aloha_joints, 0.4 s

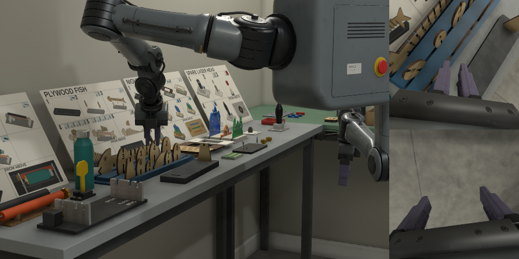R joints -10 -4 30 118 15 -103 99, 324 -430 812, 9 -1 -100, 60 -80 6, 94. L joints 108 49 -124 112 -41 -9 -67, 540 186 978, 40 -28 -87, -60 -80 -2, 19. Torso joints 516. Base. Camera -1063 1220 1321, 79 -59 -16, -60 -80 -1
[1.883, 0.847, -2.158, 1.961, -0.710, -0.161, -1.175, 0.20, -0.170, -0.069, 0.515, 2.060, 0.261, -1.804, 1.725, 1.00, 0.516, 0.000, 0.000, 0.000]

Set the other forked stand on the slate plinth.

[1.889, 1.035, -2.199, 1.817, -0.717, 0.215, -1.833, 0.20, -0.170, -0.066, 0.515, 2.060, 0.261, -1.804, 1.727, 1.00, 0.517, 0.000, 0.000, 0.000]
